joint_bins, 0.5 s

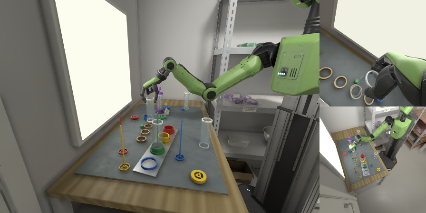R joints 47 16 82 -94 18, 667 -313 183, 0 0 -100, 90 -44 0, 38, tips 15 19 124, 24 72 125, 6 72 125, -10 43 55. Torso joints 701. Base. Camera 829 457 412, -26 -91 -32, -96 27 0

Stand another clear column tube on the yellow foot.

124 95 164 104 91 63 128 128 128 128 128 128 128 128 128 128 128 128 128 128 128 128
